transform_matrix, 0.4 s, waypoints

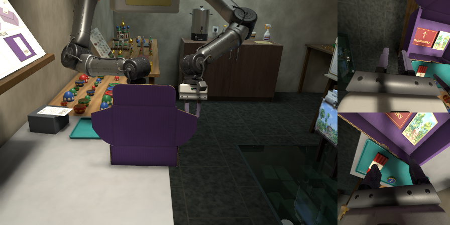R 461 -142 934, 0 0 -100, 51 -86 0, 69. L 561 33 959, 32 -11 -94, -32 -95 0, 26. Base. Camera 1389 -351 1340, -87 31 -38, 32 95 4
right matrix: 0.863 0.506 0.002 0.461 0.506 -0.863 -0.003 -0.142 0.000 0.004 -1.000 0.934; gripper: 0.069
left matrix: 0.892 -0.316 0.324 0.561 -0.297 -0.949 -0.109 0.033 0.342 0.001 -0.940 0.959; gripper: 0.026
base: 0.000 0.000 0.000

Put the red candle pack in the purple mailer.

right matrix: 0.988 -0.155 0.002 0.382 -0.155 -0.988 -0.003 -0.102 0.002 0.003 -1.000 0.930; gripper: 0.065
left matrix: 0.892 -0.316 0.324 0.561 -0.297 -0.949 -0.108 0.032 0.341 0.000 -0.940 0.960
